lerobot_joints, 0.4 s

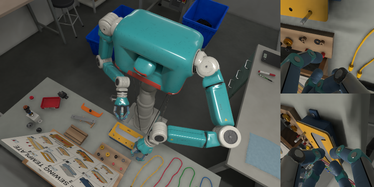R joints 0 16 -56 126 -17 -66 -65, 321 -21 915, 68 40 -61, -56 82 -9, 14, tips 0 -14 123, 14 0 123, 0 14 123, -14 0 123. L joints 48 51 -61 115 47 -66 31, 466 164 954, 42 -26 -87, -64 60 -48, 0, tips 0 -23 85, 18 0 123, 0 -18 123, -19 0 123. Torso joints 553. Base. Camera 680 231 1855, -51 -22 -83, -49 87 8
{"right_j1.pos": 0.2, "right_j2.pos": 16.4, "right_j3.pos": -56.4, "right_j4.pos": 126.2, "right_j5.pos": -16.7, "right_j6.pos": -66.5, "right_j7.pos": -65.2, "right_grip.pos": 11, "right_thumb_x.pos": 0.0, "right_thumb_y.pos": -13.8, "right_thumb_z.pos": 122.7, "right_index_x.pos": 14.0, "right_index_y.pos": 0.0, "right_index_z.pos": 123.3, "right_middle_x.pos": 0.0, "right_middle_y.pos": 14.1, "right_middle_z.pos": 122.8, "right_ring_x.pos": -14.2, "right_ring_y.pos": 0.0, "right_ring_z.pos": 123.1, "left_j1.pos": 48.0, "left_j2.pos": 51.1, "left_j3.pos": -61.1, "left_j4.pos": 114.9, "left_j5.pos": 46.8, "left_j6.pos": -66.3, "left_j7.pos": 31.3, "left_grip.pos": 0, "left_thumb_x.pos": 0.0, "left_thumb_y.pos": -23.3, "left_thumb_z.pos": 85.5, "left_index_x.pos": 18.3, "left_index_y.pos": 0.0, "left_index_z.pos": 123.1, "left_middle_x.pos": 0.0, "left_middle_y.pos": -18.3, "left_middle_z.pos": 123.1, "left_ring_x.pos": -18.9, "left_ring_y.pos": 0.0, "left_ring_z.pos": 123.1, "t1.pos": 552.8, "forward.pos": 0.0, "left.pos": 0.0, "turn_left.pos": 0.0}

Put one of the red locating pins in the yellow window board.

{"right_j1.pos": -4.2, "right_j2.pos": 18.7, "right_j3.pos": -47.0, "right_j4.pos": 130.8, "right_j5.pos": -6.7, "right_j6.pos": -68.1, "right_j7.pos": -58.0, "right_grip.pos": 12, "right_thumb_x.pos": 0.0, "right_thumb_y.pos": -13.3, "right_thumb_z.pos": 122.6, "right_index_x.pos": 13.8, "right_index_y.pos": 0.0, "right_index_z.pos": 123.4, "right_middle_x.pos": 0.0, "right_middle_y.pos": 13.5, "right_middle_z.pos": 122.9, "right_ring_x.pos": -14.3, "right_ring_y.pos": 0.0, "right_ring_z.pos": 123.1, "left_j1.pos": 47.1, "left_j2.pos": 47.3, "left_j3.pos": -60.6, "left_j4.pos": 111.9, "left_j5.pos": 41.1, "left_j6.pos": -67.3, "left_j7.pos": 37.4, "left_grip.pos": 0, "left_thumb_x.pos": 0.0, "left_thumb_y.pos": -23.4, "left_thumb_z.pos": 84.8, "left_index_x.pos": 18.6, "left_index_y.pos": 0.0, "left_index_z.pos": 123.0, "left_middle_x.pos": 0.0, "left_middle_y.pos": -18.6, "left_middle_z.pos": 123.0, "left_ring_x.pos": -18.6, "left_ring_y.pos": 0.0, "left_ring_z.pos": 123.0, "t1.pos": 552.8, "forward.pos": 0.0, "left.pos": 0.0, "turn_left.pos": 0.0}
